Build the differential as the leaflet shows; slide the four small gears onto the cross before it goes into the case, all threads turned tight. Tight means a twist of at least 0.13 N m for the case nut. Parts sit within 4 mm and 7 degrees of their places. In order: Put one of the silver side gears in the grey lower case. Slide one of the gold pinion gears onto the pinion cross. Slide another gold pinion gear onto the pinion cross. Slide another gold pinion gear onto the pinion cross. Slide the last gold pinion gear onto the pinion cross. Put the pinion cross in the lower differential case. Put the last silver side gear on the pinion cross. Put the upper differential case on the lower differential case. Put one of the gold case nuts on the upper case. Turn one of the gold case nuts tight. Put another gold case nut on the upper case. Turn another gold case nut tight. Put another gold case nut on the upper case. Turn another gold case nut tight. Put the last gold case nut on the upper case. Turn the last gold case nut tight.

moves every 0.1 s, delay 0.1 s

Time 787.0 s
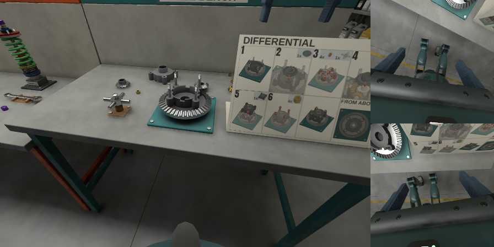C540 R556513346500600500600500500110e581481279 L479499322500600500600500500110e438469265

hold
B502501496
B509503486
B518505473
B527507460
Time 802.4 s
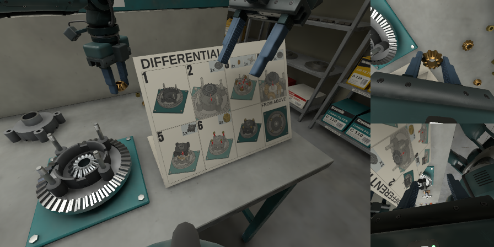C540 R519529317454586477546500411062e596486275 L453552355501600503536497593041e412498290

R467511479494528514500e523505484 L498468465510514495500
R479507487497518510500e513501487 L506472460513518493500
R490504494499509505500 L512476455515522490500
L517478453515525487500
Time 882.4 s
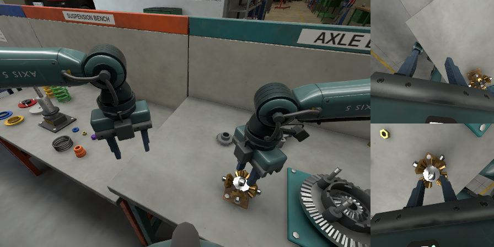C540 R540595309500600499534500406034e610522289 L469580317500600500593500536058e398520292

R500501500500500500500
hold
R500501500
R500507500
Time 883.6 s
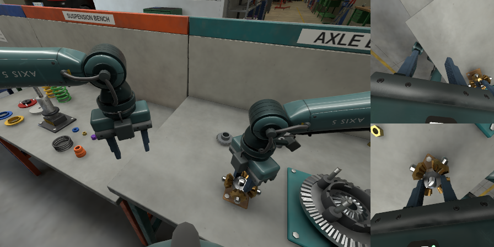C540 R540602310500600500535500406034e610525290 L469579317500600500593500536058e398520292

hold
hold
hold
hold
hold
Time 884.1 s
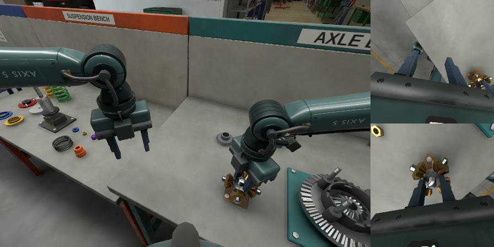C540 R540602310500600500535500406021e610525290 L469579317500600500593500536058e398520292

hold
hold
hold
hold
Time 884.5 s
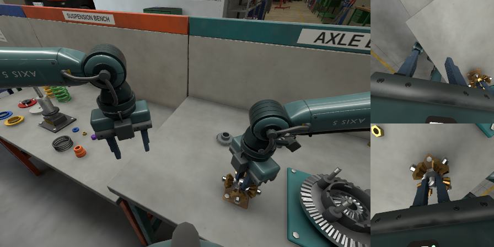C540 R540602310500600500535500406017e610525290 L469579317500600500593500536058e398520292

hold
R500492500
R501481500
R507467498
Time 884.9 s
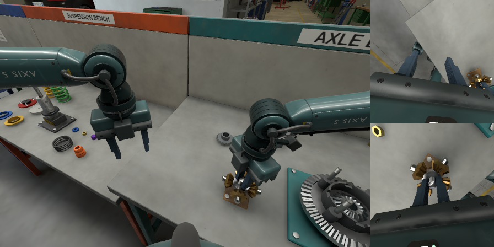C540 R540599309500600500535500406018e610524289 L469579317500600500593500536058e398520292

R515459496500500500500
R527459493e524486469
R538458491
R543459489
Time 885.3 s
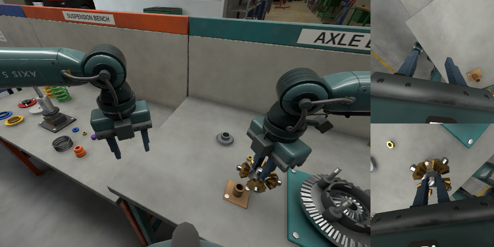C540 R552582307500600500535500406017e620520276 L469580317500600500593500536058e398520292

R546461488
R547464488500501500500
R547470488
R551485488
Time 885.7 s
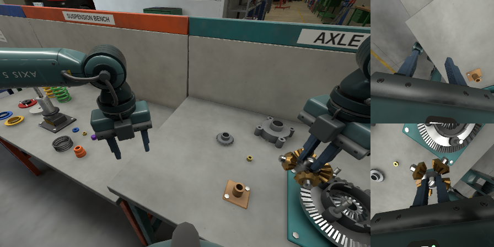C540 R573568301500600500534500406017e632525256 L469580317500600500593500536058e398520292

R553503487
R554511487
R552515488
R538521491
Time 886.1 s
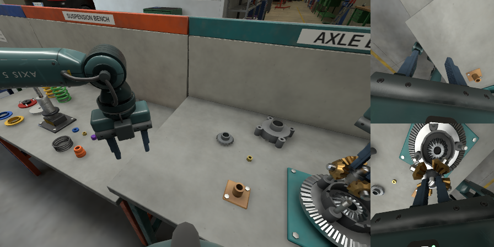C540 R596572296499600500534500406017e636539237 L469580317500600500593500536058e398520292

R525528494500501500500e499521474
R512526498
R503519500
R499509500
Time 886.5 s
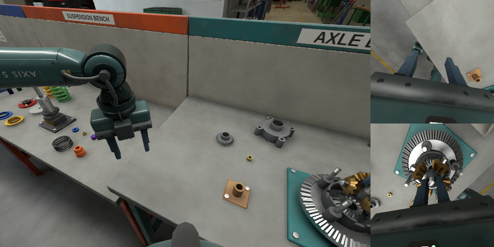C540 R603584294499600500533500406017e636545229 L469579317500600500593500536058e398520292

hold
R500497500
hold
hold
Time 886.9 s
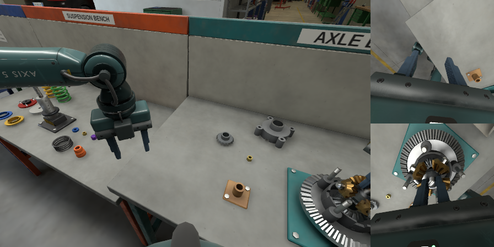C540 R603585294500600500533500406017e636545229 L469579317500600500593500536058e398520292

R499501499500500499500
R499504499
R499506500501500499500
R499507500
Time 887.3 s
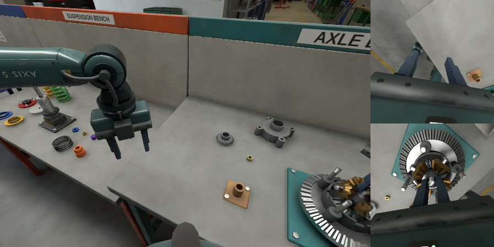C540 R602587294501600500533500406017e636545228 L469579317500600500593500536058e398520292

R499507499
R500507499
R500506500
R499505500
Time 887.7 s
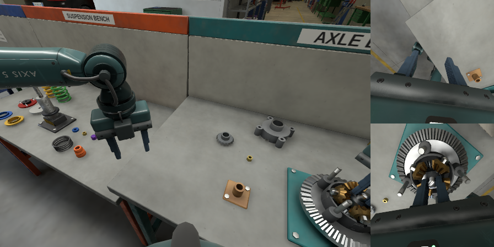C540 R602592294501600501533500406017e636546227 L469579317500600500593500536058e398520292

hold
hold
hold
R500497500
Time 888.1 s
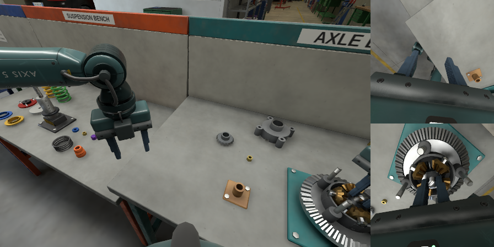C540 R602593294501600501533500406017e636546227 L469580317500600500593500536058e398520292

R500500500500500500513
hold
hold
hold
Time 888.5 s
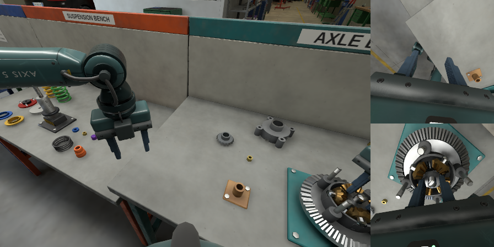C540 R603593294501600501533500406030e636546227 L469580317500600500593500536058e398520292

hold
hold
R500490500
R500479500
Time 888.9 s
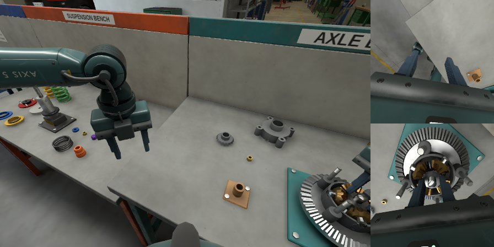C540 R602591294501600501533500406030e636545227 L469580317500600500593500536058e398520292

R498470502
R494466506500500500518
R484474519
R474486532
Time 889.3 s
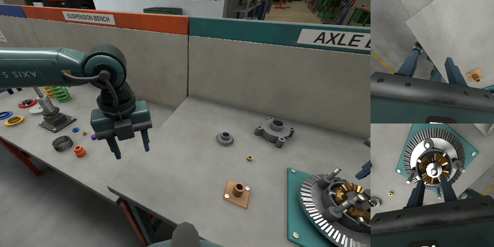C540 R599578298501600501533501406044e636540235 L469579317500600500593500536058e398520293

R467496540
R463503544e486467556
R462508546500500500500e480468556
R462512546
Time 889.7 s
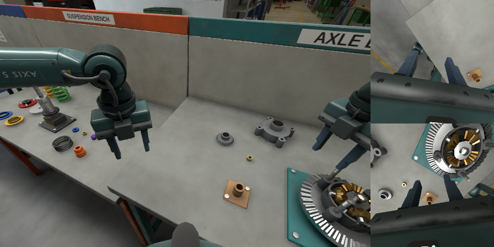C540 R585578314501600500534500406048e633530253 L469580317500600500593500536058e398520292

R462518545
R463521545
R464522544
R463523545
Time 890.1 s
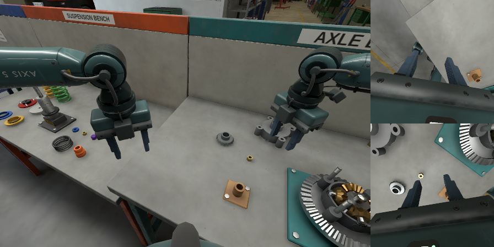C540 R566587337501600500533499406048e616523283 L469579317500600500593500536058e398520292

R464522544
R464522545e456508538
R464522545e452511535
R466523543501500501500e453518530
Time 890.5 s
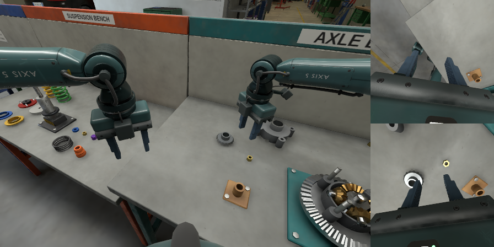C540 R550597356501600500533499406048e596527300 L469579317500600500593500536058e398520292

R476526531e464518520
R487526518
R496517508
hold
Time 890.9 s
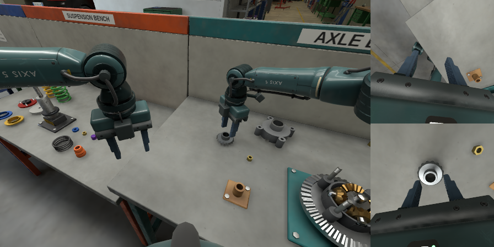C540 R542607365500600500533500406048e585533306 L469579317500600500593500536058e398520292

hold
hold
hold
hold
R498508501
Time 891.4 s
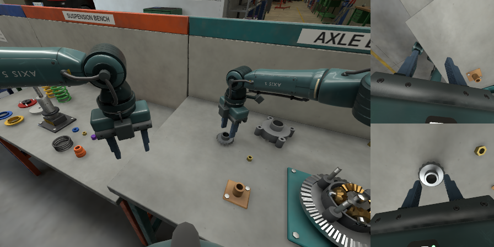C540 R543607365500600500533500406048e585533306 L469579317500600500593500536058e398520292

R497515501
R498517501
R500513500
R500507500
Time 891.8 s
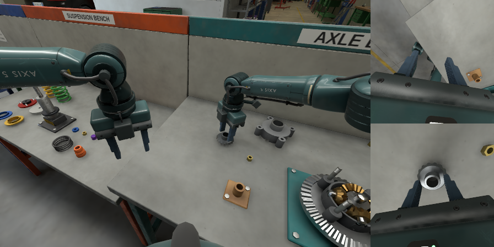C540 R542613366500600500533500406048e584536307 L469579317500600500593500536058e398520292

hold
hold
R500500500500500500460
R500500500500500500460
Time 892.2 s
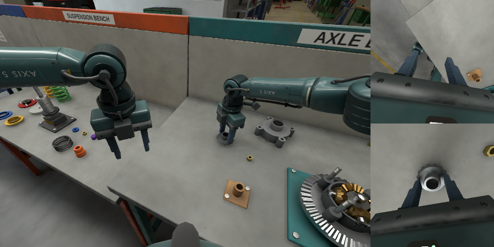C540 R542614366500600500533500406043e584537307 L469579317500600500593500536058e398520292

R500500500500500500460
R500500500500500500466
hold
hold
R500489499
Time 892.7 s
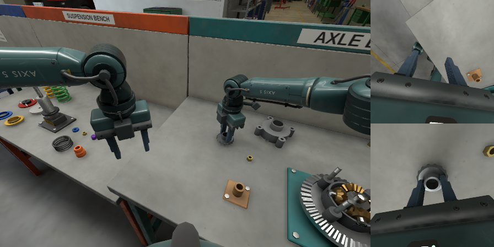C540 R542614366500600500533500406034e584537307 L469579317500600500593500536058e398520292

R503477496
R512470485
R523469473
R531471465
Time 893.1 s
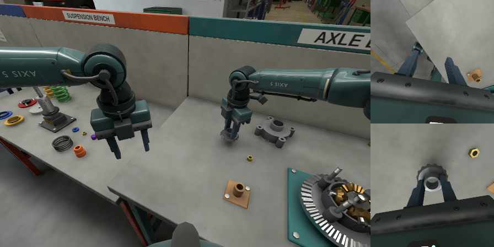C540 R547603359500600501533501406034e593530302 L469579317500600500593500536058e398520292

R534473460499500500500
R535474458
R535473458
R535473459
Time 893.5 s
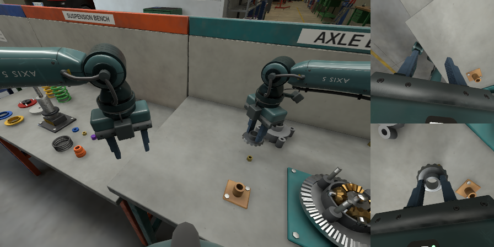C540 R560592344500600501533501406034e608525291 L469579317500600500593500536058e398520292

R534474460e533493458
R534474459
R534474459
R535475459
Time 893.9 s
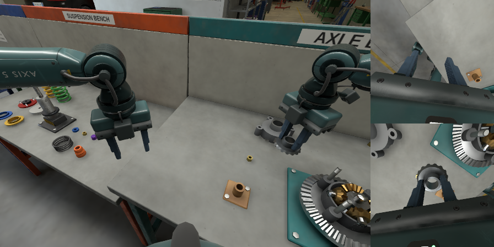C540 R577580324500600501533501406034e627524267 L469580317500600500593500536058e398520292

R536477458
R537486456
R537496456
R536504458
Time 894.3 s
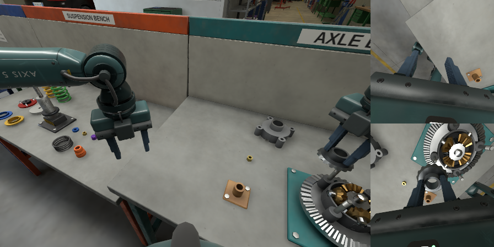C540 R593574305500600501533501406034e636534244 L469580317500600500593500536058e398520292

R532509463499499500500
R520516476
R508520490
R502513498
